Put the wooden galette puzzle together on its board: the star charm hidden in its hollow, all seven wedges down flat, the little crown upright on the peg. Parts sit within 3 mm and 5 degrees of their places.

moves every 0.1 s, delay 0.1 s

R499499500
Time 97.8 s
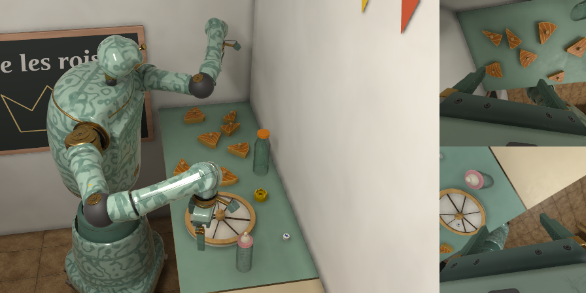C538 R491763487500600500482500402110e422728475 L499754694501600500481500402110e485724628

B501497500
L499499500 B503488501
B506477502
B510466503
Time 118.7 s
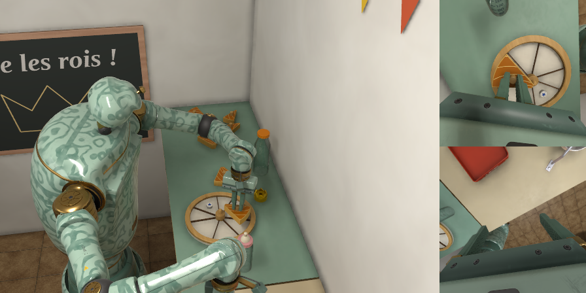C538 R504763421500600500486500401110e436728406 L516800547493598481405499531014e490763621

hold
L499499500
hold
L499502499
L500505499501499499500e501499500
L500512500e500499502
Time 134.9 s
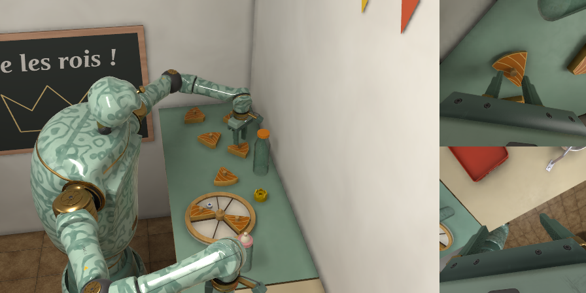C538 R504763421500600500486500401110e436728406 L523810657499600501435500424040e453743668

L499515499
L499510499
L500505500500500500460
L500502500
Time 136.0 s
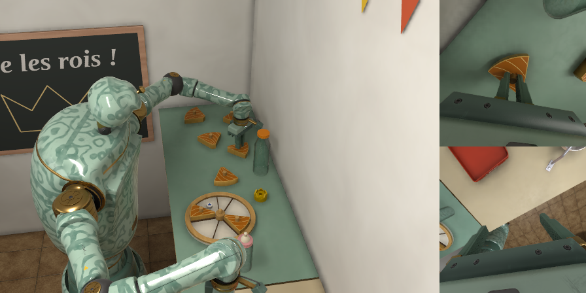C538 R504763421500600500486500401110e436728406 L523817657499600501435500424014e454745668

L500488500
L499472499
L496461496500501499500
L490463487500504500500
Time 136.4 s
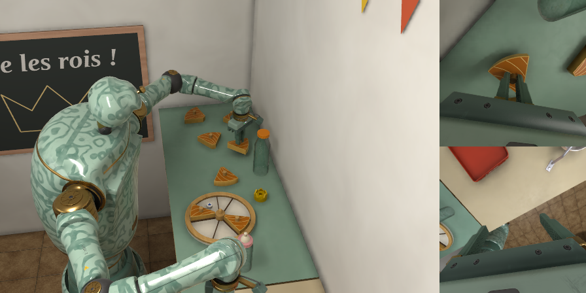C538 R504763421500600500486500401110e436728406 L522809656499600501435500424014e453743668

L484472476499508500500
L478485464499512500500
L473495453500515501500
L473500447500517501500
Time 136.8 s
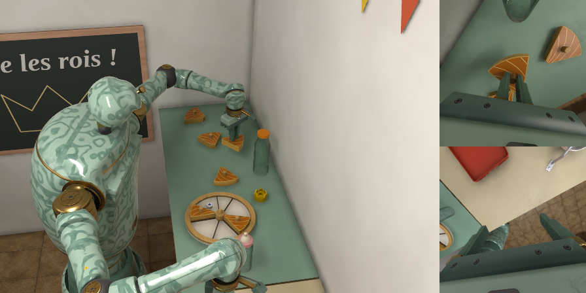C538 R504763421500600500486500401110e436728406 L514799644500600501425500434014e448738671

L475500445499518500500
L477500444499518500500
L480500443499518501500
L484500442499518501500e529512486
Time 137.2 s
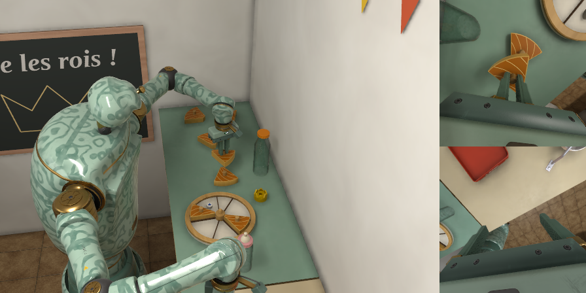C538 R504763421500600500486500401110e436728406 L504799620500600501410500457014e450740670

L487500442499518500500e534514480
L490499442500518500500e539517474
L492499442500517500500e542516468
L496499442499517500500
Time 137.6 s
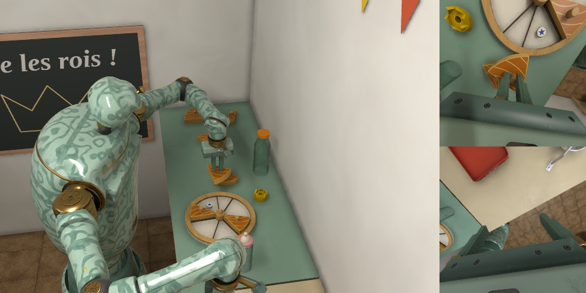C538 R504763421500600500486500401110e436728406 L498799595499600501401500483014e465747661

L499499441499518500500
L502499441499518500500
L505499441500517500500
L508499441500517500500
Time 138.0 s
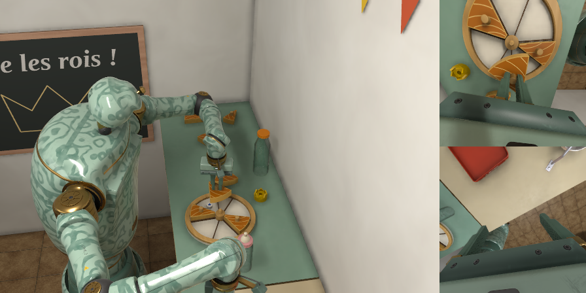C538 R504763421500600500486500401110e436728406 L499799568499600501401499510014e484752642

L511499442499517500500
L512500449499515499500
L511501459499512499500
L508502475499507500500
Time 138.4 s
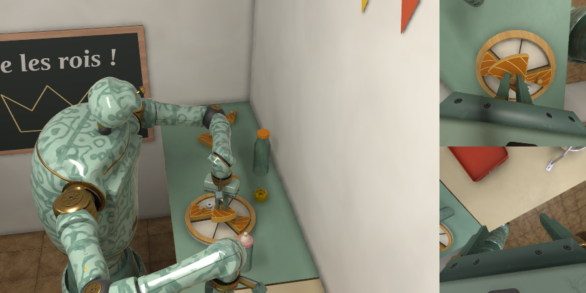C538 R504763421500600500486500401110e436728406 L503799544500600502406499534014e495751618

L504503489499503500500
L502504497
L500503499
L500502500
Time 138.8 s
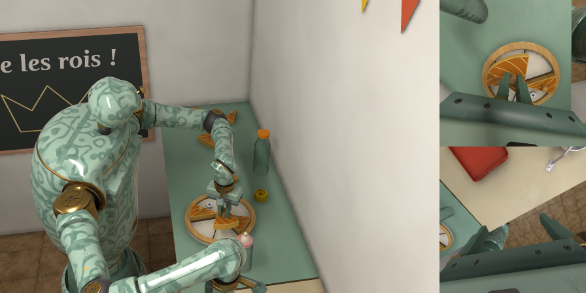C538 R504763421500600500486500401110e436728406 L505801539500600501408499538014e497752611

hold
hold
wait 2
L499502500
L499506500501500500500
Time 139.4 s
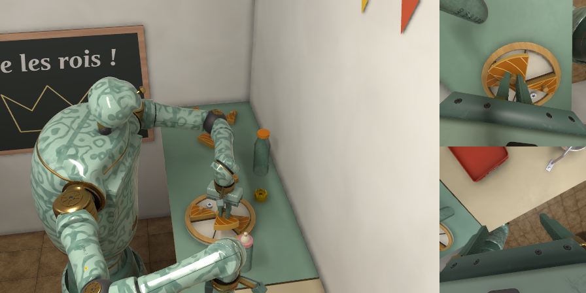C538 R504763421500600500486500401110e436728406 L505801539500600500408499538014e497752611

L499513500
L500518500
L500519501
L499518501
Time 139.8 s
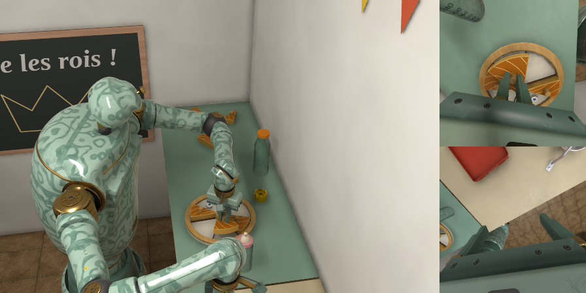C538 R504763421500600500486500401110e436728406 L505807539499600502408499538014e496755610

L499514500
L500509500e500500500
L500504500e501495500
L500501500500500500512e501495501
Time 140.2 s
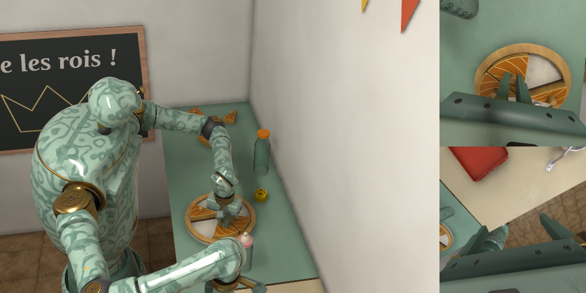C538 R504763421500600500486500401110e436728406 L505813539500600501408499538014e495758610

hold
hold
hold
hold
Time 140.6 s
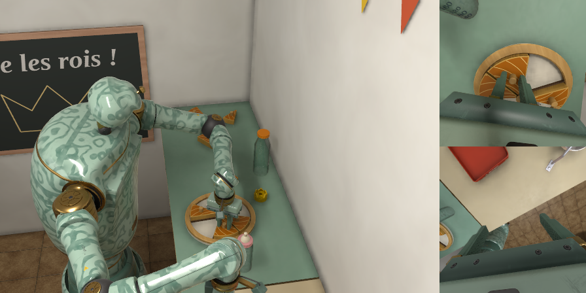C538 R504763421500600500486500401110e436728406 L505814539499600501408499538026e495757610

hold
L499495500
L499488501
L499479502
L500472505
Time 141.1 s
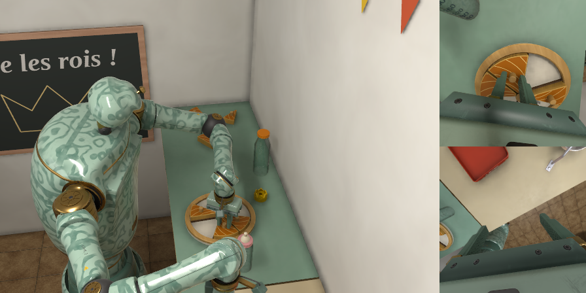C538 R504763421500600500486500401110e436728406 L505812539500600501408499538026e496755610

L500478515500499500500
L500488528500498500514
L500495543500496500500
L501498555500495500500
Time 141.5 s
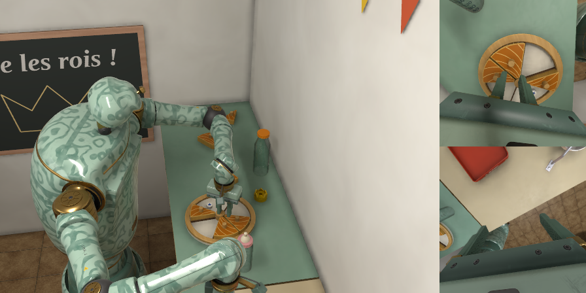C538 R504763421500600500486501401110e436728406 L505803546500600501407499537035e495750617

L501500560500495500500
L500500562500495501500
L500500563501495501500
L501500563501495500500
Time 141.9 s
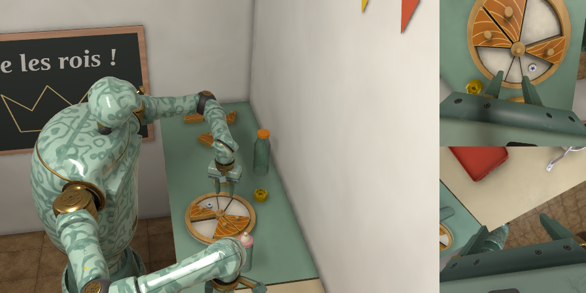C538 R504763421500600500486501401110e436728406 L506802572499600500404499529040e485748641

L501501562500495500500
L501501560500495500500
L500502553501496500500
L500505542501497501500
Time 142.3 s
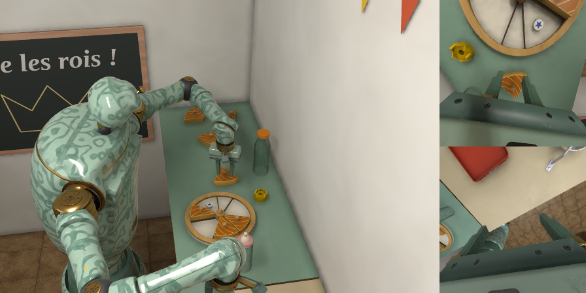C538 R504763421500600500486501401110e436728406 L506803599500600500402500522040e467744660

L501509526
L500512512501499500500
L500512505
L499510501
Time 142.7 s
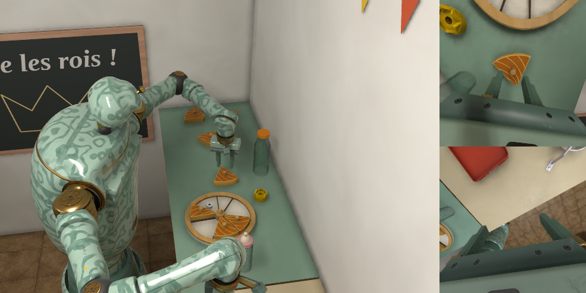C538 R504763421500600500486500401110e436728406 L506806612499600501402499519040e459743665

L500506500
L500503500
hold
hold
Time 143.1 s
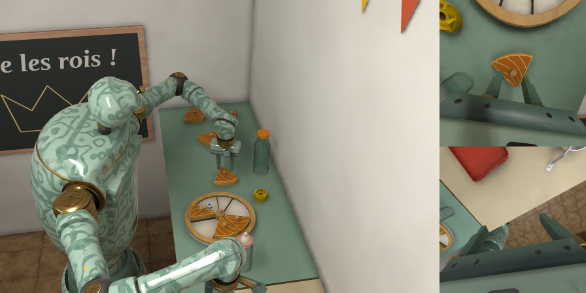C538 R504763421500600500486500401110e436728406 L506810612499600501402499519040e459744665

hold
L499505500499499500500
L499510500
L499514501
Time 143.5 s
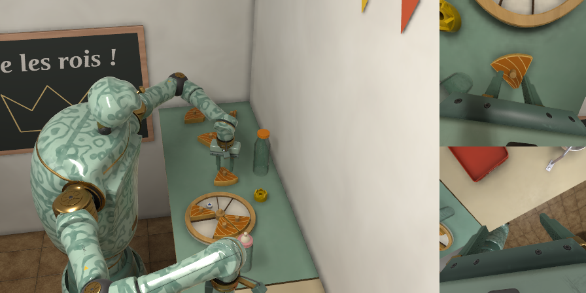C538 R504763421500600500486500401110e436728406 L506811612499600500402499518040e459744665

L499515500
L499510500
L500505500500500500460
hold
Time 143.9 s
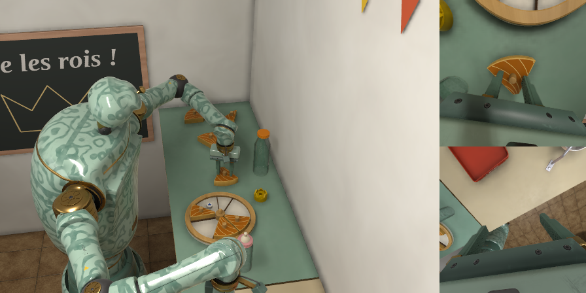C538 R504763421500600500486500401110e436728406 L506817612499600500402499518040e459746665

L500501500
hold
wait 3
L499495500
L499487500
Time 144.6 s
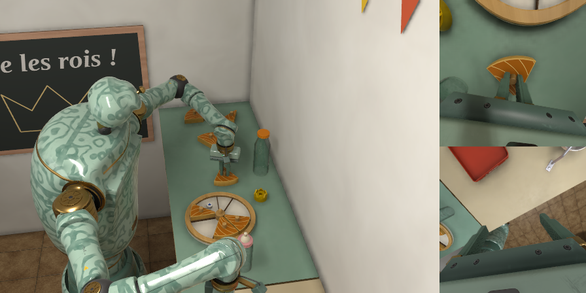C538 R504763421500600500486500401110e436728406 L506817612499600500402499518014e460746664

L499473500500501500500
L499461499500503500500
L498463495500509500500
L496473491500517500500
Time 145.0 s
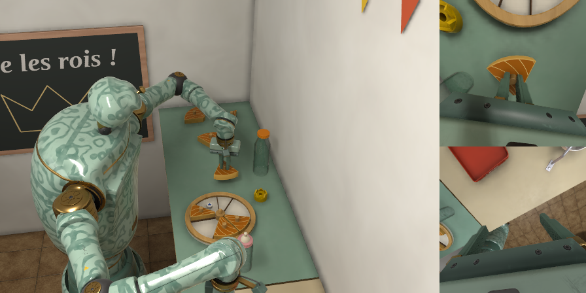C538 R504763421500600500486500401110e436728406 L506806612499600500402499520014e459743665

L495486486500526500500
L494495482500533500500e510496495
L493499481500536500500
L492499480500537500500
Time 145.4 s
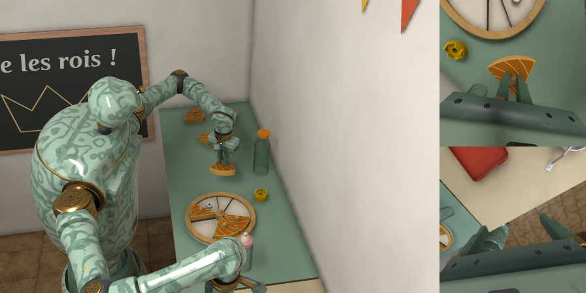C538 R504763421500600500486500401110e436728406 L504799606499600500416499555014e462740664

L492499480500538501500
L493499480500538500500
L492500480500538500500
L492499480500538500500
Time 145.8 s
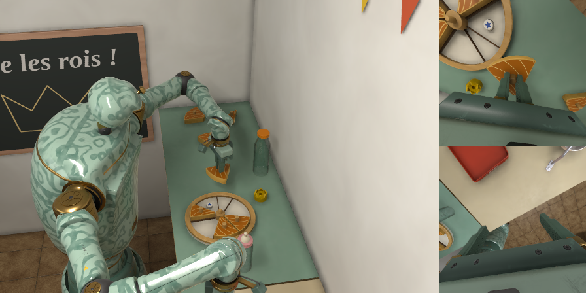C538 R504763421500600500486500401110e436728406 L501799597499600501460499592014e467740661

L492499481500537500500
L493499480500537500500
L493499480500538500500
L492499480500538500500
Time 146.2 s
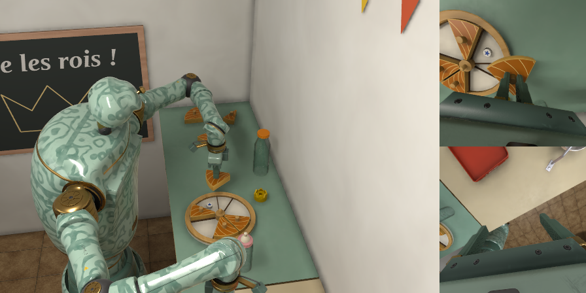C538 R504763421500600500486500401110e436728406 L498799588499600501518499598014e473740656

L492499480500538500500
L492499480500538500500e514493486
L492499481500537501500e514492485
L493500481500536501500
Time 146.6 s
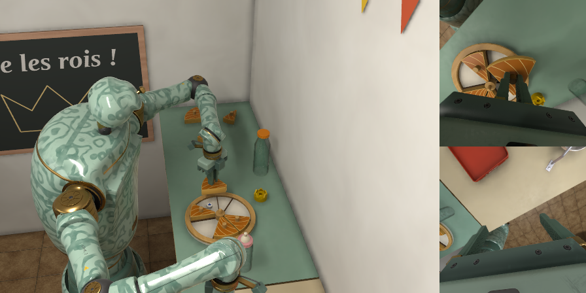C538 R504763421500600500486500401110e436728406 L494799580500600501570500572014e480738650

L494501484500532500500
L495501487499525500500
L496501492499516500500
L498502496500508500500
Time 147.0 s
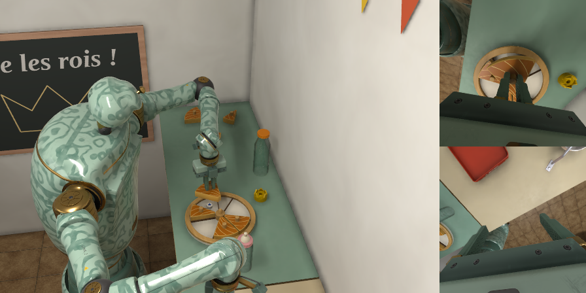C538 R504763421500600500486500401110e436728406 L492800572499600500595500531014e485737644

L499503498
L499503500
L499502500500500500500
hold
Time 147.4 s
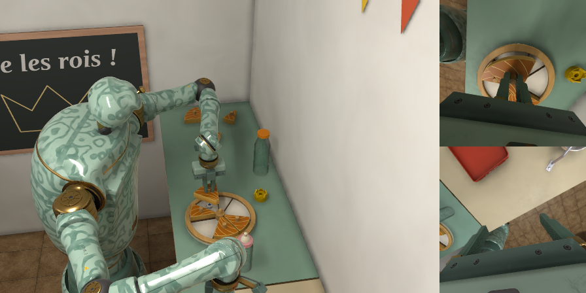C538 R504763421500600500486500401110e436728406 L491801571499600500597501524014e485737643

hold
L500499501
hold
hold
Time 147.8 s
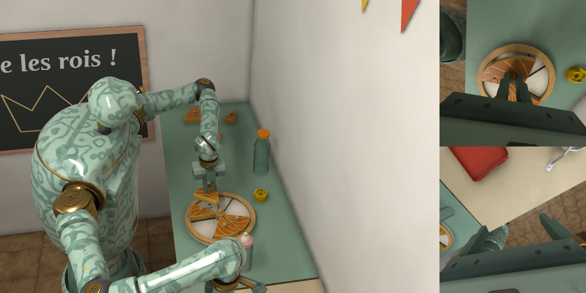C538 R504763421500600500486500401110e436728406 L491801571499600501597501524014e485737643

L500502500
L500506500499500500500
L500513501
L500518501
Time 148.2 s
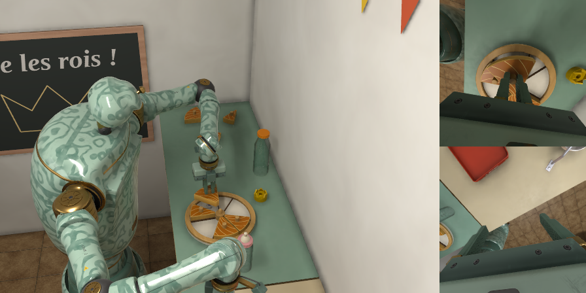C538 R504763421500600500486500401110e436728406 L492803571499600500597501524014e485738643

L499520500
L499518500
L500513500
L500508500
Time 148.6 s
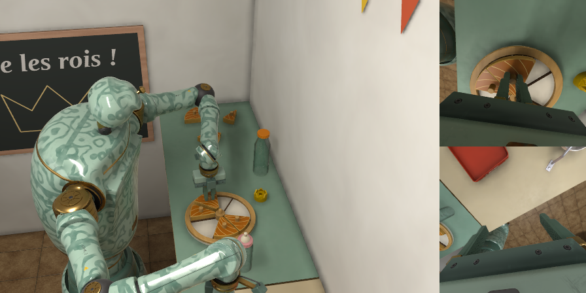C538 R504763421500600500486500401110e436728406 L492812571499600500597501524014e485743642

L499504500
L499502500500500500511
hold
hold
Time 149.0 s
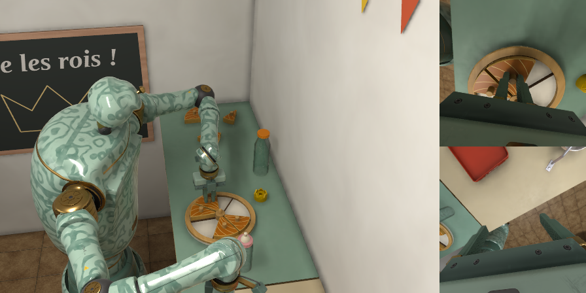C538 R504763421500600500486500401110e436728406 L491814571499600500597501524025e485744642

hold
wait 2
L500494500
L500488500
L499479502
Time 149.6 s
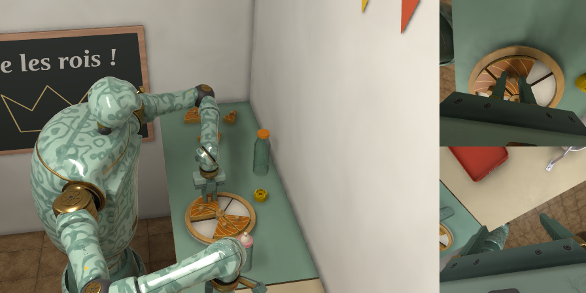C538 R504763421500600500486500401110e436728406 L492812571499600500597501524025e485744642

L499472505
L500478516
L500488529500499501514
L500494544500498501500
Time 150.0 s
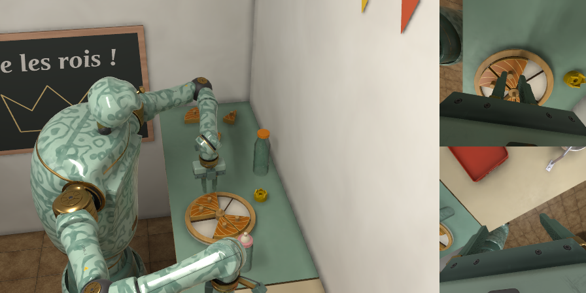C538 R504763421500600500486501401110e436728406 L492803576499600499597501524025e483738646

L500498556501498500500
L499500562
L499500565501498500500
L499500565
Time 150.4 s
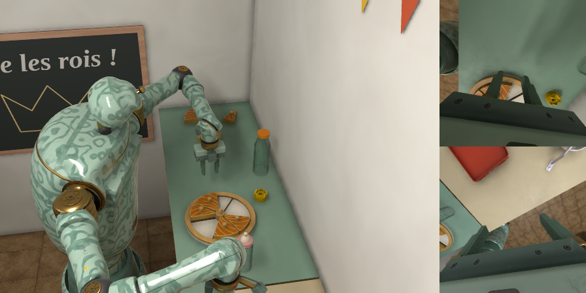C538 R504763421500600500486501401110e436728406 L492802601499600499596501526039e463736663

L500500565501498500500
L500500565
L499500566501498500500
L500501566
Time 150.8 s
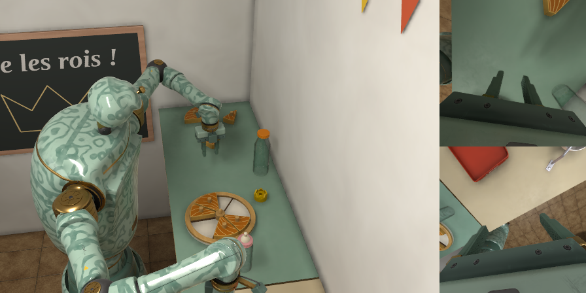C538 R504763421500600500486501401110e436728406 L492802629499600499596501529039e439734674

L500500565502498500500e470502504
L500500565502498501500e475503502
L500501563
L499503555501499500500
